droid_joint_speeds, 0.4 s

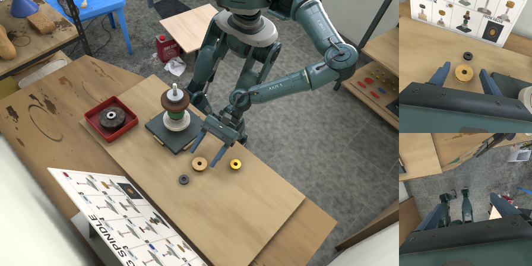R joints 121 51 -95 116 -64 98 -114, 368 -194 261, 0 0 -100, 0 -100 0, 110. L joints 83 60 -108 102 11 -41 -89, 610 321 57, 86 3 -50, 4 -100 0, 69. Torso joints 394. Base. Camera 975 597 857, -44 -35 -83, -66 75 3

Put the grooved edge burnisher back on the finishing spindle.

[0.00, 0.00, 0.00, 0.00, 0.00, 0.00, 0.00, 0.00, -0.07, -0.05, 0.01, -0.09, -0.07, 0.04, 0.06, 0.48, 0.000, 0.000, 0.000, 0.000]
